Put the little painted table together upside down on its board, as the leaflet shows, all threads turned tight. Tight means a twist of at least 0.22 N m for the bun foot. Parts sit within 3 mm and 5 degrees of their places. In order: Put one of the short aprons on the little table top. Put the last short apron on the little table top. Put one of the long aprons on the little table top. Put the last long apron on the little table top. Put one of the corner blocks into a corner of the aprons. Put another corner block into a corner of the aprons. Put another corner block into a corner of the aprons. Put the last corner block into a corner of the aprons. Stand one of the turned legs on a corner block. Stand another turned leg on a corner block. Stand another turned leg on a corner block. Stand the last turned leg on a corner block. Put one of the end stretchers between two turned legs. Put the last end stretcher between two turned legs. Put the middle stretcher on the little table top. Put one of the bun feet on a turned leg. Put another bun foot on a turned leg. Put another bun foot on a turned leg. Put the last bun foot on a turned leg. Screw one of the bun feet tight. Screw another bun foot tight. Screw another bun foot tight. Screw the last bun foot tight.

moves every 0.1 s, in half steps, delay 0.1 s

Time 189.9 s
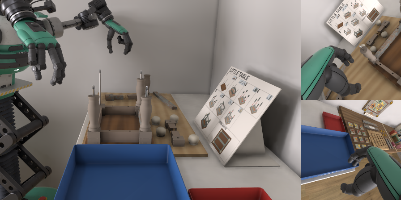C516 R438538427499600500583501444054t515512625i524581625m506581626r490540566l479539560e338519436 L467538576500600501403500526054t515488625i523419626m506419626r490460566l478461560e417507663

hold
B500498504
B502491516
R499500498 B504480534
B506471550
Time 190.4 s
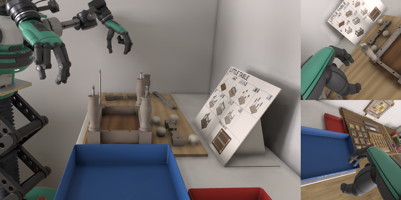C516 R442537429499600500585501447054t515512625i524581625m506581626r490540566l479539560e340519434 L466538578500600501403500523054t515488625i523419626m506419626r490460566l478461560e415506663

B507465561
B508462566
B509461567
R502498504498500501500 B508465562
B506471551
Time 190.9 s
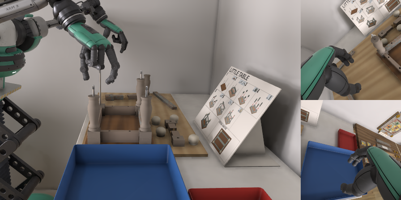C516 R471538436498600500594501467054t515512625i524581625m506581626r490540566l479539560e369519420 L460538587500600501400500500054t515488625i523419626m506419626r490460566l478461560e392507659

B504480536
B502490518
hold
hold
hold
